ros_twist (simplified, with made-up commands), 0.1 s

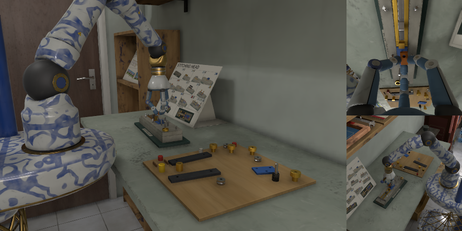R 475 237 95, 0 -6 -100, 83 -56 3, 12, tips 0 -15 146, 13 8 146, -10 5 145. Base. Camera 39 -784 351, 42 87 -24, 90 -44 -1

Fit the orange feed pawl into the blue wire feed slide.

twist: {linear: {x: 0.000, y: 0.000, z: 0.000}, angular: {x: 0.00, y: 0.00, z: 0.00}}
gripper: {position: 0.000}
thumb: {thumb_x: 0.000, thumb_y: 0.000, thumb_z: 0.000}
index: {index_x: 0.000, index_y: 0.000, index_z: 0.000}
middle: {middle_x: 0.000, middle_y: 0.000, middle_z: 0.000}
cmd_vel: {linear: {x: 0.000, y: 0.000}, angular: {z: 0.00}}
